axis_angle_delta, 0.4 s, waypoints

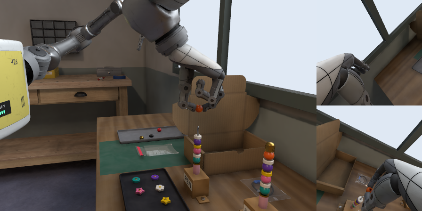R 656 -195 198, -1 13 -99, 100 1 -1, 3, tips 18 38 122, 19 65 123, 7 49 67, -11 47 60. L 548 460 338, 0 0 -100, -100 0 0, 104, tips 9 10 133, 25 -112 135, 6 -113 135, -11 -113 131. Camera 559 -678 323, 2 97 -23, 100 -2 0

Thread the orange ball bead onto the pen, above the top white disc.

right position: 0.2 -0.1 -0.2; rotation: -0.46 -0.84 0.27 0.8; gripper: 0.0; thumb: 0.0 0.7 -0.2; index: 0.1 -0.7 -0.4; middle: 0.0 -0.1 0.1; ring: 0.0 0.0 0.0
left position: -0.1 0.0 0.0
